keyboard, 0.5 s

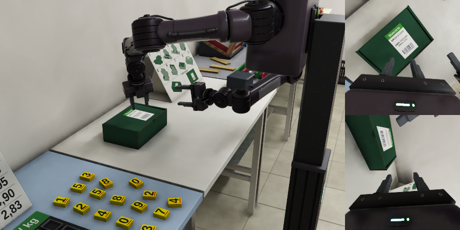R 32 623 1585, -81 18 56, -15 -98 10, 60. L -131 629 1499, 3 93 37, 95 -14 28, 45. Base. Camera 783, 0 41 91, 100 0 0

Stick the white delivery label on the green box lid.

R> s1 L> a21 r44 s68 z15
